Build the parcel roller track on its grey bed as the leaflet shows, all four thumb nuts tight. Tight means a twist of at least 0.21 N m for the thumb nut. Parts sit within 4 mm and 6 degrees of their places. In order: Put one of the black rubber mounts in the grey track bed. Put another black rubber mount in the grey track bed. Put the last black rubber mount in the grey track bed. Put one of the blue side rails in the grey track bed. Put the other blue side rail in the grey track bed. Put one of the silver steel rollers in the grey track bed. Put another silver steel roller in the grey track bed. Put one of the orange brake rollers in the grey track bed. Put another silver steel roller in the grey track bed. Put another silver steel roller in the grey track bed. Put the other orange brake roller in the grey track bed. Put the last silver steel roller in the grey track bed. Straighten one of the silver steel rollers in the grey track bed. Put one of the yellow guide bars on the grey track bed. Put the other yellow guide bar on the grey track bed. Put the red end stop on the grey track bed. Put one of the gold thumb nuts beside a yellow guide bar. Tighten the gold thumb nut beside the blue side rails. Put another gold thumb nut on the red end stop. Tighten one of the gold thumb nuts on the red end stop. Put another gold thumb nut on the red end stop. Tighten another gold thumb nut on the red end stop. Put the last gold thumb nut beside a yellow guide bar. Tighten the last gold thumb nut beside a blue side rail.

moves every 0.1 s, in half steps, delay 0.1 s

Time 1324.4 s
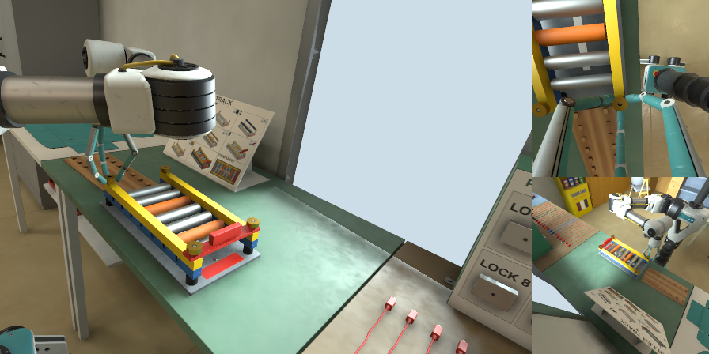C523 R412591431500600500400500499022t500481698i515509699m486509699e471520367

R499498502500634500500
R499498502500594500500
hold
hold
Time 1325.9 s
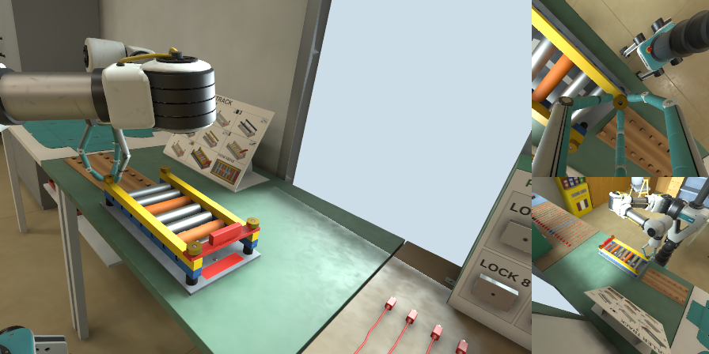C523 R412590431500600500403500526029t500478698i518511699m483510699e472520366

R497498501501358498500i502501500m498501500e502514497
R497498498501358498500
R497498501501358498500
R497498501498358499500t500499501
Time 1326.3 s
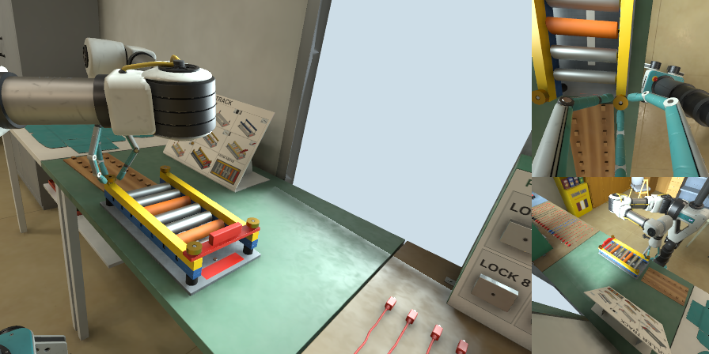C523 R412590431500600500418500443031t500479698i519512699m481511699e472522366

R497500501498358499500t500498501i501500501m499501500
R496500500498358499500e502512497
R497498501500358500500m499500500
R497498501500358500500m499500500
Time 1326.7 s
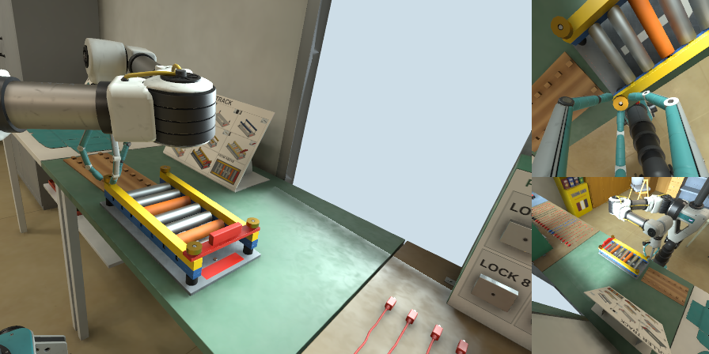C523 R412590431500600500491500400034t500477699i521512700m480512699e472524367

R497498501500358500500
R497498501500358500500
R497498501501358498500e504512493
R496498500500358500500
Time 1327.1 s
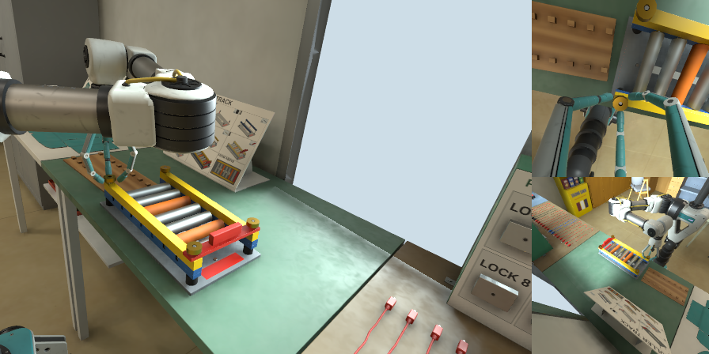C523 R412590431500600500571500430034t500477699i521512700m480512699e472527368

R498498499498358499500
R497498501498360499500
R497498501500360500500e501510494
R496498500500358500500
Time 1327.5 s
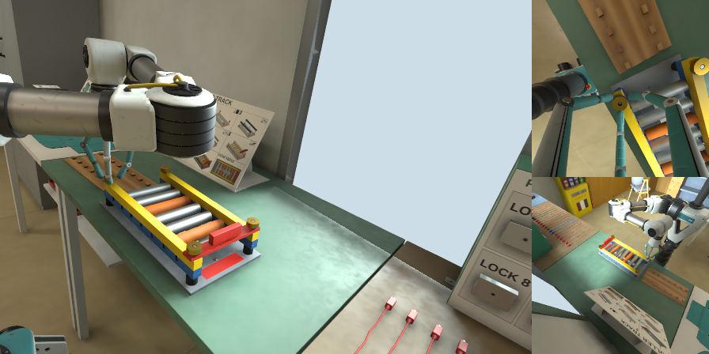C523 R412590431500600500600500509034t500477699i521512700m480512699e472529368

R498498499500358500500
R497498501500358500500
R497498501498358499500e502510497
R497498501498358499500
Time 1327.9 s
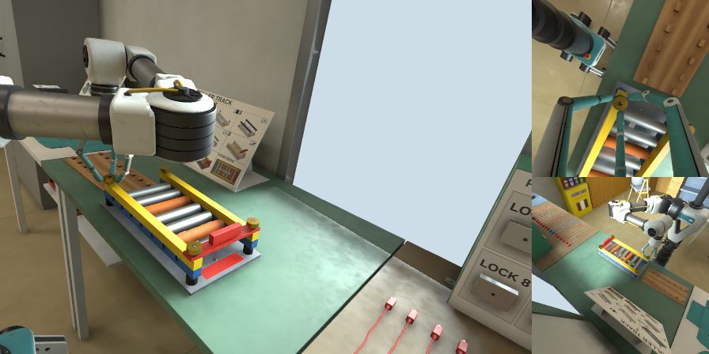C523 R412590431500600500557500582034t500477699i521512700m480512699e472531368

R497498501499358497500
R497498501500366500500t500502500i497498500m502499500
R497500501500408500500t500505500i495497500m504498500
R497502501500454500500
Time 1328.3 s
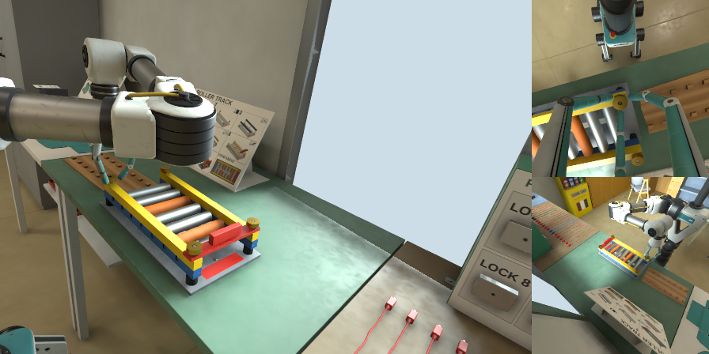C523 R412590431500600500476500597032t500478699i519511700m480511699e472533369

Rt500505500i495497500m504498500
R497502501500504500500t500499500i500499500m504498501
R497502501500548500500m504498500e501494491
R497502501500596500500t500505498i493496497m504497498
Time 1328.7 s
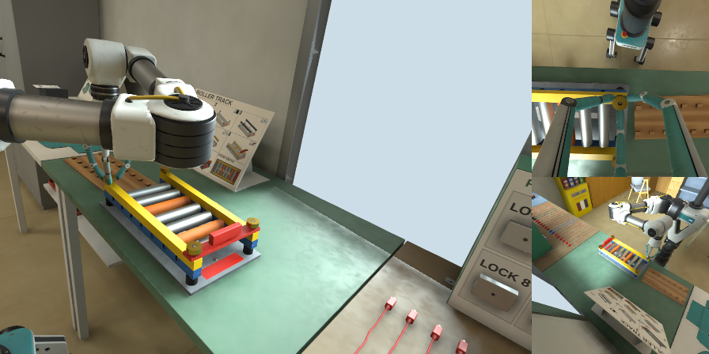C523 R412590431500600500468500595027t500479700i518510700m484510700e472533369

R496498500500628500500t500512497i485492495m511493495
R497498498500638500500t500515496i482490494m514490494
R497498498500640500500t500513496i486491495
R496498500500642500500t500513496i486490495m514489494e502488492
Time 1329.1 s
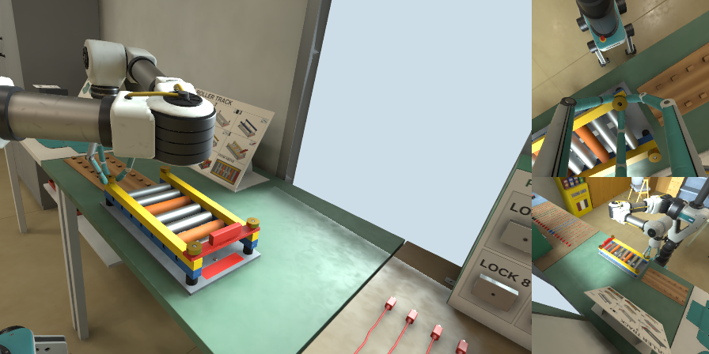C523 R412591431500600500542500591023t500481699i514509699m486511699e472532368

R496498500500642500500m514488494
R497498501500642500500
R496498500501642498500t500514496i483488493m516486493
R496498500501642498500t500516495i481487492m518485492
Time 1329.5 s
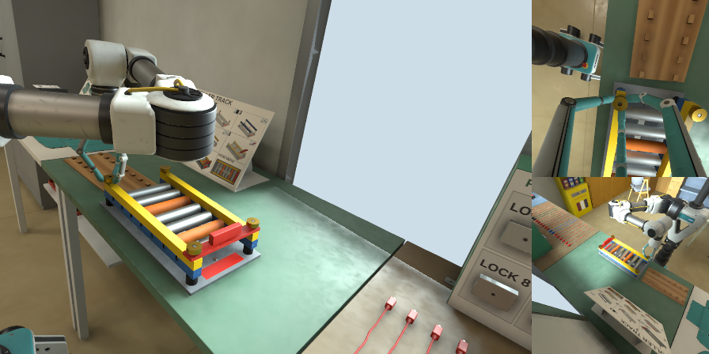C523 R412591431500600500596500526023t500482699i515509699m486511699e472530368

R495498501503642499500t500517495i480487492e501488491
R496498502502642501500
R496498502502642501500m519484491
R496498502500642500500
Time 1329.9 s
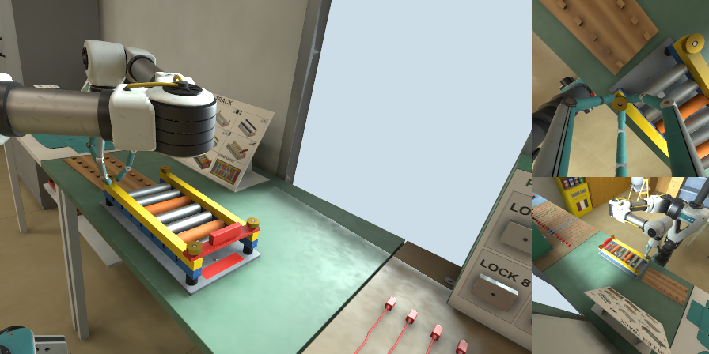C523 R412591431500600500582500443022t500482699i514510699m486511699e472528368

R496498502500642500500
R496498502500642500500i481486492m518484492e503488490
R496498502503642499500
R496498502501642498500
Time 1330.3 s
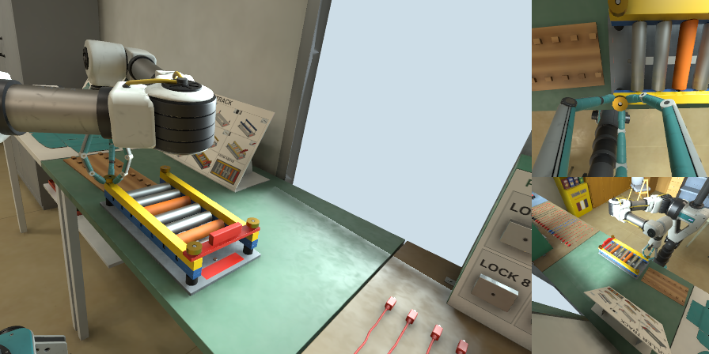C523 R412591431500600500509500400022t500482699i514510699m486511699e472526367

R496498502500642500500
R498498503500642500500
R498498503502642501500e500484488
R498498503501642498500
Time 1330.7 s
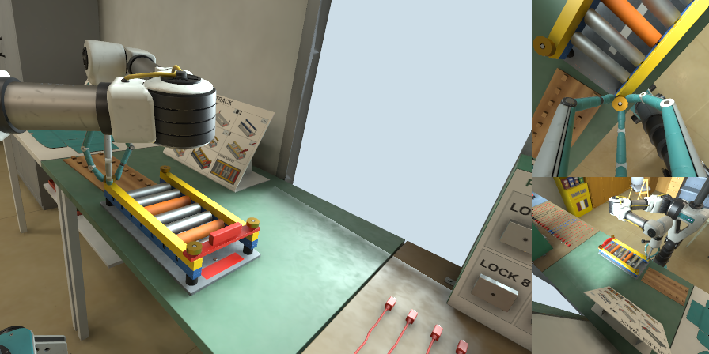C523 R412591431500600500429500430022t500482699i515509699m487511699e472524367

R499498502501642498500
R499498502500642500500
R499498502502642501500
R499498502502634501500m517483492
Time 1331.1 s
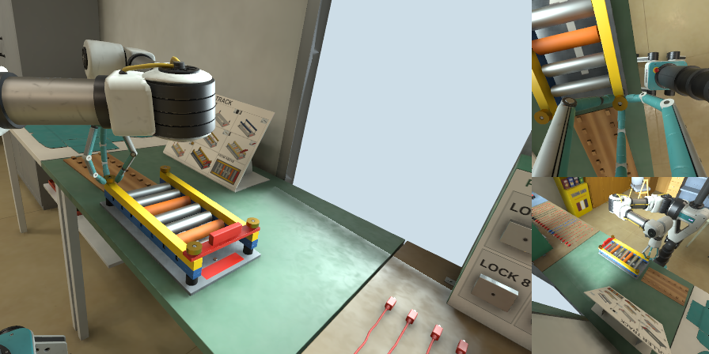C523 R412591431500600500400500509022t500482699i515509699m487510699e472521367

R497498501500594500500
hold
hold
Rt499512496i487491495m511488494
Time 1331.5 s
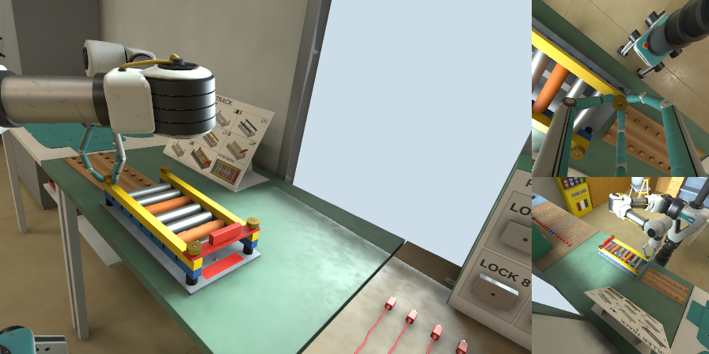C523 R412591431500600500418500558022t500481699i515509699m486510699e472521367

hold
hold
Rt499513496
R498498499
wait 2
Rt500507498i494495498m506493498
R498496499t500499500i500499500m501500500
R498494499i501500500m499500500
R498494499501494498500t500498500i501501500m499500500
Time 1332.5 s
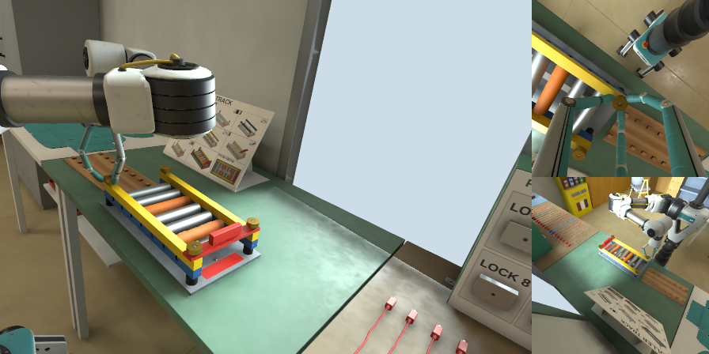C523 R412591431500600500418500558026t500480699i516510700m485512699e472521366

R498494499501452498500t500498500i502501500m498500500e502500492
R497496501500406500500t500497500m498501500
R497498501498374499500t500498500i502501499m498501499
R497500501498362499500e501512498
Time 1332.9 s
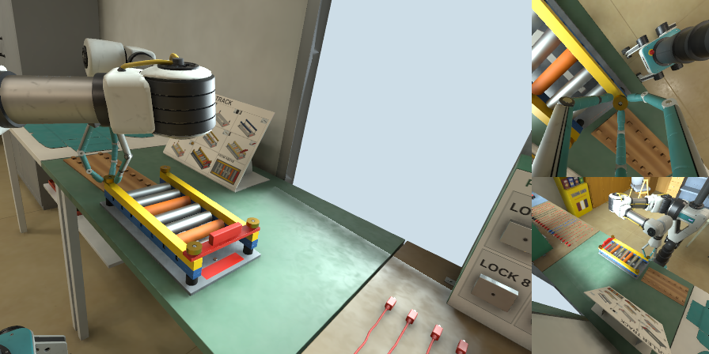C523 R412590431500600500401500516031t500477699i518511700m483512699e472521366

R497498501500358500500i502501500m498500500
R497498501500358500500
R497498501500358500500
R497498501499358497500t500499500i501500500m499500500
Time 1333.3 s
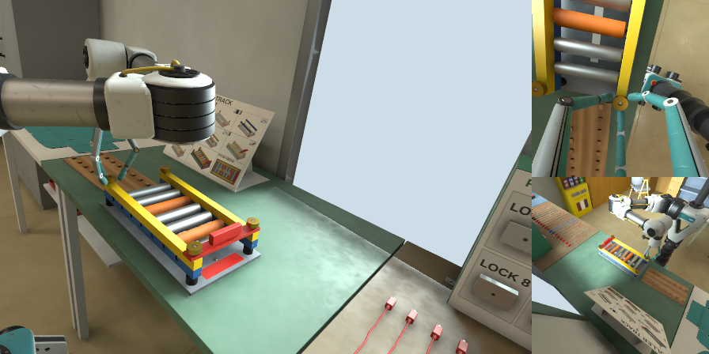C523 R412591431500600500425500434033t500477699i520512700m481512699e472524367

R497498501501358498500m499500500
R496498500500358500500e503512495
R498500499500360500500
R497498501498360499500
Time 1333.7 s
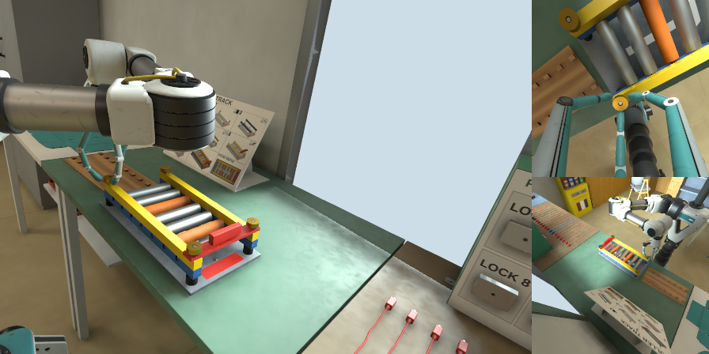C523 R412591431500600500502500400035t500476699i520512699m480512699e472526367

R497498501499358497500
R496498500500358500500
R496498500500358500500e502510492
R498498499500358500500
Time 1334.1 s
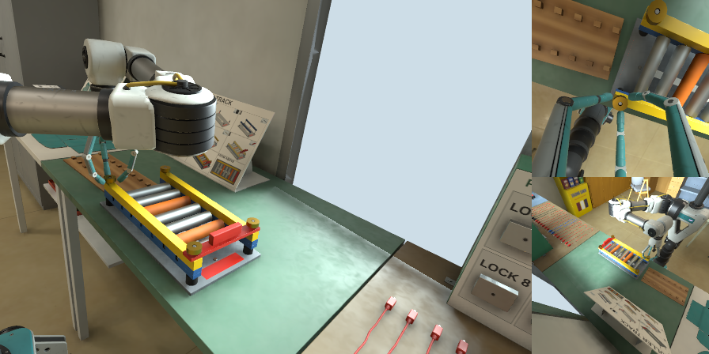C523 R412591431500600500578500438035t500476699i520512699m480512699e472528368

R497498501500358500500
R497498501498358499500
R497498501498358499500
R497498501500358500500e501508494
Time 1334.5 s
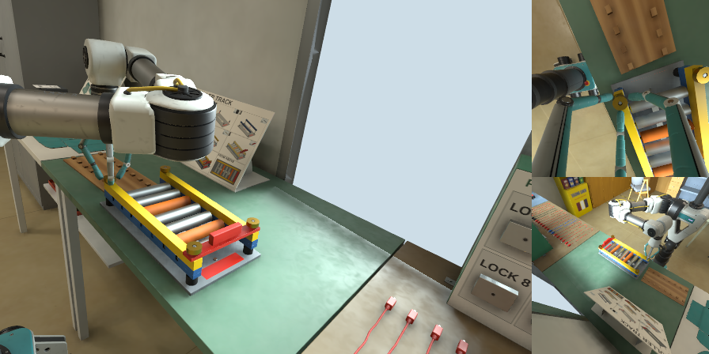C523 R412590431500600500598500520035t500476699i520512699m480512699e472530368

R497498501500360500500
R497498501500360500500
R497498501498358499500
R497498501498358499500
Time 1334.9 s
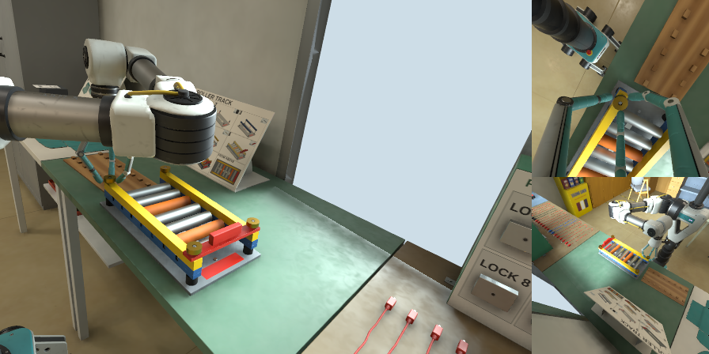C523 R412590431500600500547500588035t500476699i520512699m480512699e472532368

R497498501500358500500e502508492
R496498500500366500500t500502500i498498500m502499500
R496500500500408500500t500504500i496497500m503497500
R496502500500454500500t500504500m503497500
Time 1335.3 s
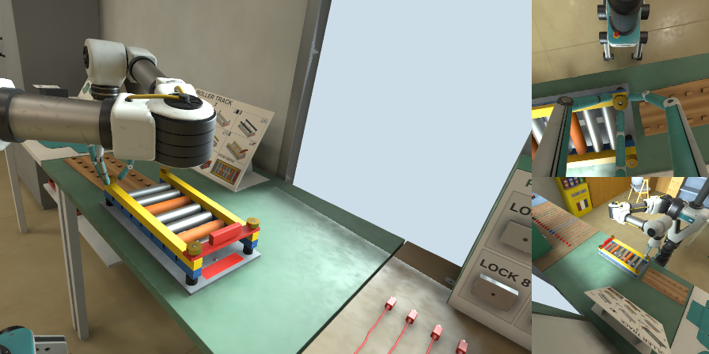C523 R412590431500600500471500596031t500478699i519511699m481511699e472533368

R497502501t500504500i496498500m503498500
R498502499501504498500t500504500i499500500m504498500
R497500501501548498500t500499500i499499500m501500500
R497500501500594500500t500505498i491494497m507495497
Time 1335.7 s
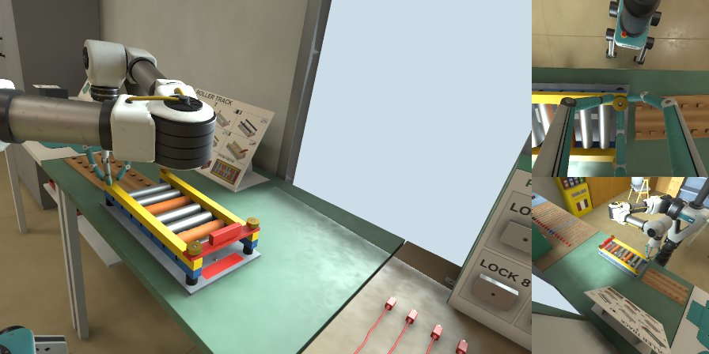C523 R412591431500600501473500596027t500481700i518510700m484510700e472533368

R497500501500628500500t500510496i484491494m513491495e501492494
R498498499500640500500t500510497i487494495m511491496
R498498499500642500500t500511497i486493495m512490495
R498498499500642500500t500512496i484492494m513488494
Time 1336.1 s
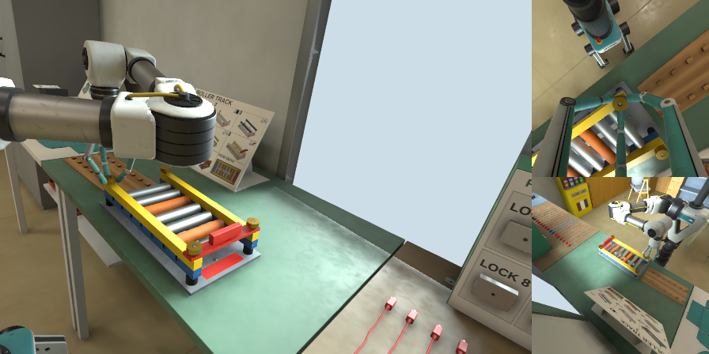C523 R412591431501600500552500586023t500482699i515509699m485510699e472532368

R497498501500642500500t500514496i482490493m516487493
R496498500500642500500t500516495i480489492m517486492e502492492
R496498500502642501500
R497498501503642499500t500515495m517485492
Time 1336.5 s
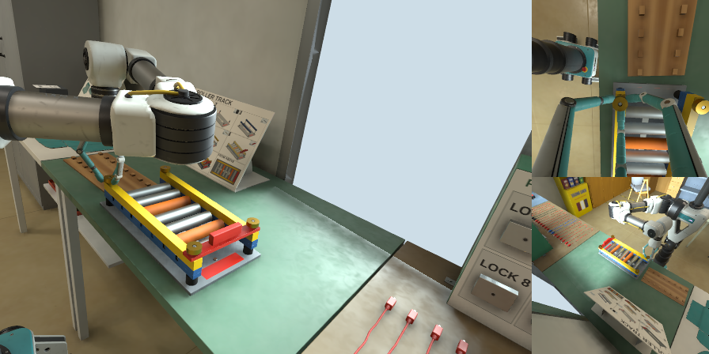C523 R412591431500600500599500515023t500482698i515509699m485510699e472531368

R497498501500642500500
R497498501500642500500e500486493
R497498501500642500500
R496498500501642498500t500513496i484490494m515486494
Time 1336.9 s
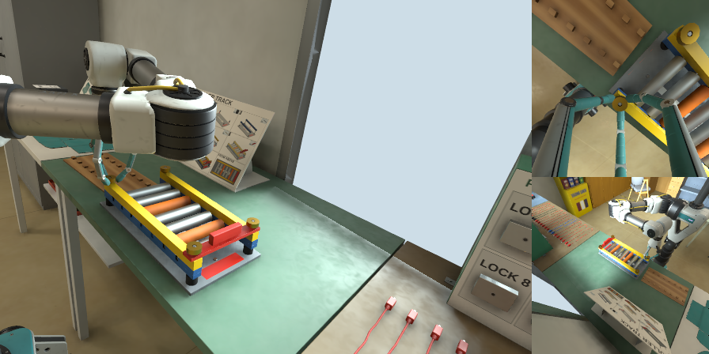C523 R412591431500600500575500434023t500482698i514509699m485509699e472529367

R496498500501642498500t500512497i486491495m513487495
R497498501500642500500t500514496i484489494m515486494
R497498501502642501500t500515495i482488492m517485492
R496498502502642501500e502488489
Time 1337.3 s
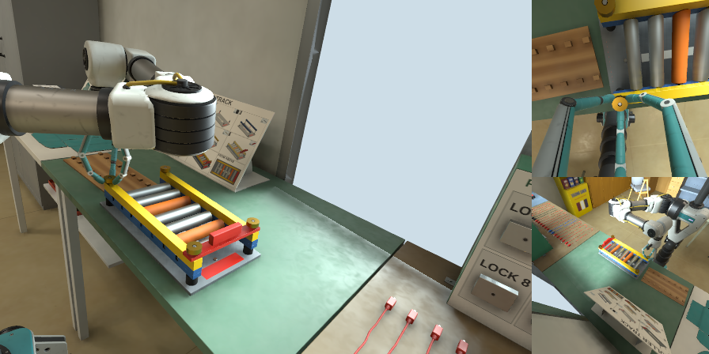C523 R412591431500600500497500400023t500482699i514509699m484509699e472528367

R496498502501640498500i482488493
R496498502500642500500m517484492
R496498502500642500500
R499498502500642500500
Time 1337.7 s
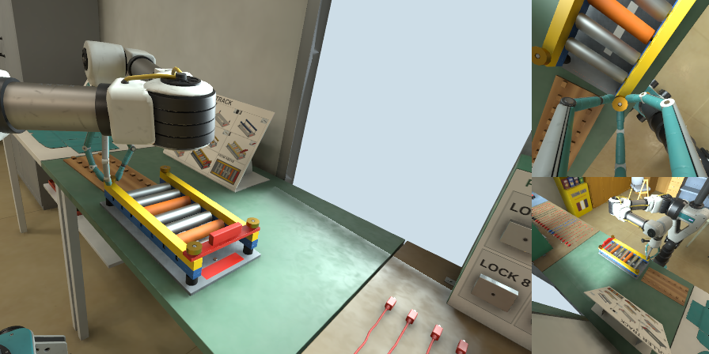C523 R412591431500600500421500438023t500482698i515509699m485509699e472525367

R499498502500642500500e500484493
R499498502500642500500
R499498502501642498500
R499498502501634498500
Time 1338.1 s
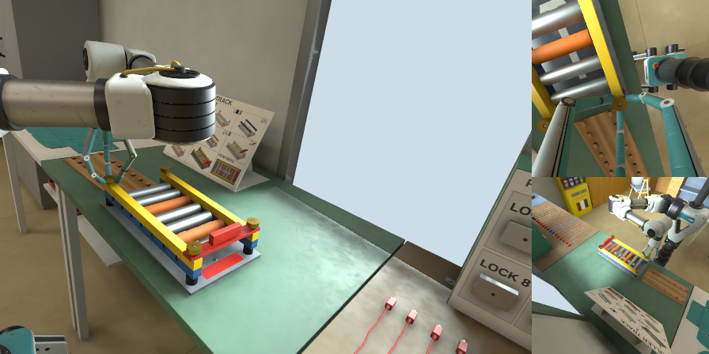C523 R412592431500600500402500521023t500482698i515509699m485509699e472523367

R499498502500594500500
R500498500
R500498500500514500500
hold
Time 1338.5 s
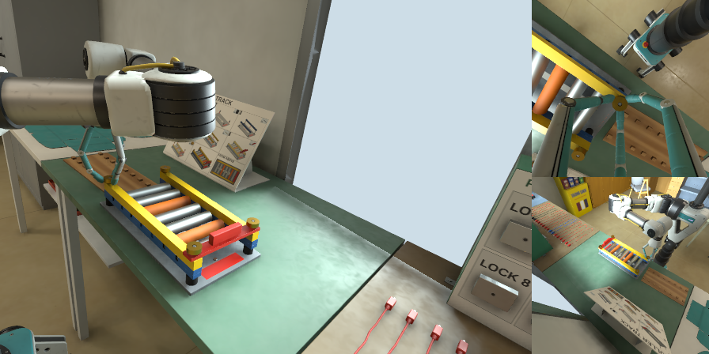C523 R412592431500600500419500558023t500482698i515509699m485509699e472522367

hold
R500496500t500512497i487490495m512487495
R500494500t500504499i495497499m504496499
Rt500499500i501500500m499500500
R498494499500492500500t500499500i501501500m499500500
R498494499500452500500t500498500i501501500m498500500
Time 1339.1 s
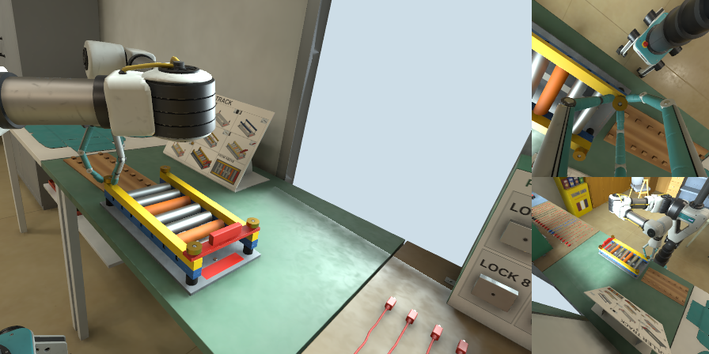C523 R412591431500600500419500558026t500480699i517510700m484510699e472522366

R498496499498408499500t500498500i501500500m498501500
R497498501498376499500i501500499e500508500
R497498501498366499500
R496498500500362500500i502501500m499500500
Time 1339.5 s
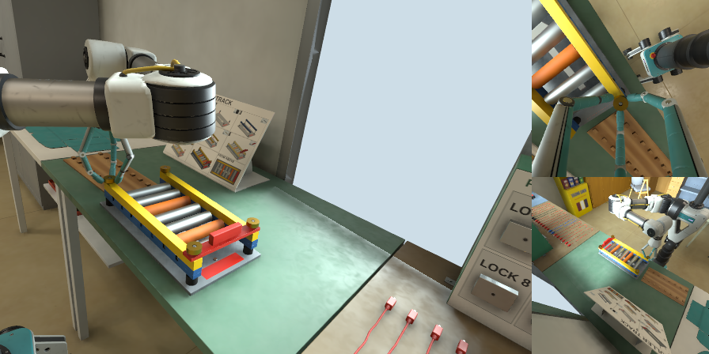C523 R412591431500600500400500507030t500478699i518511699m481511699e472523367

R496498500500362500500t500499500m499500500
R497498501501362498500i502501500m499501500
R497498501501362498500t500499500m499501500
R497498501500362500500t500499501i501500500
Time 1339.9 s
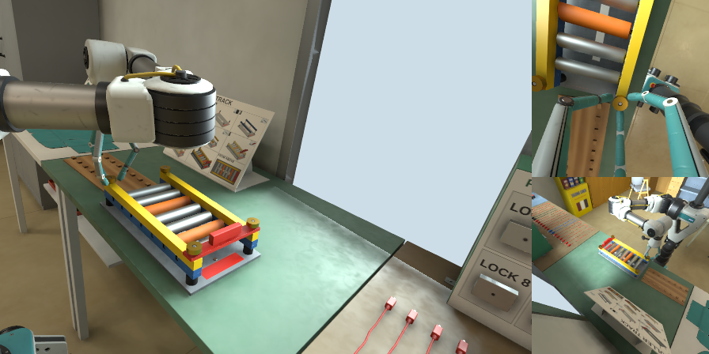C523 R412591431500600500429500429033t500477699i520512699m480511699e472526367

R497498501498362499500e501508498
R497498501498362499500
R496498500500362500500
R496498500500362500500
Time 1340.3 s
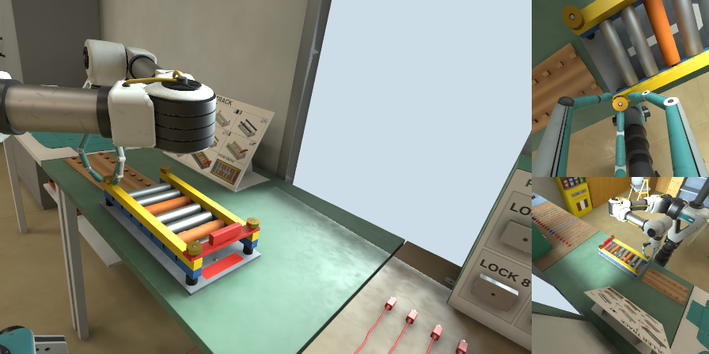C523 R412591431501600500507500400034t500476700i521512699m480512699e472527368

R498498499500364500500
R497498501500364500500e500506496
R497498501500362500500
R497498501500362500500
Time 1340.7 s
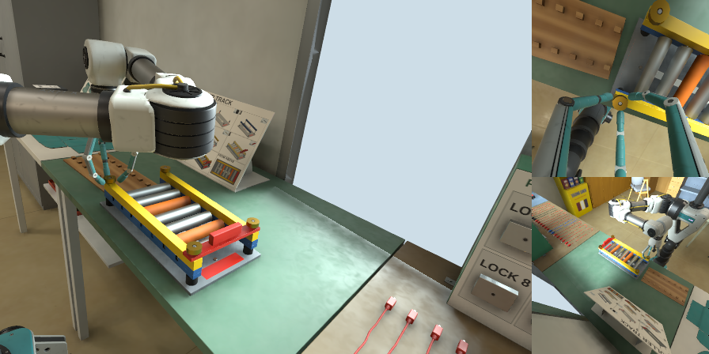C523 R412591431500600500579500439034t500476700i521512699m480512699e472529368

R497498501500362500500
R497500501500362500500
R497500501500362500500
R497498501501362498500
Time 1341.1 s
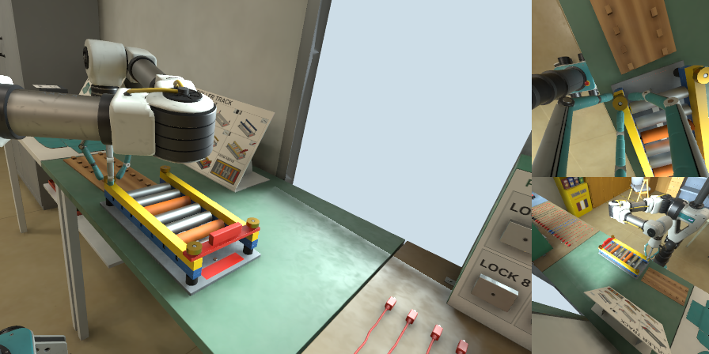C523 R412591431500600500598500520034t500476700i521512699m480512699e472531368

R497498501499362497500e502504497
R497498498498362499500
R498498499498362499500
R497498501498364499500
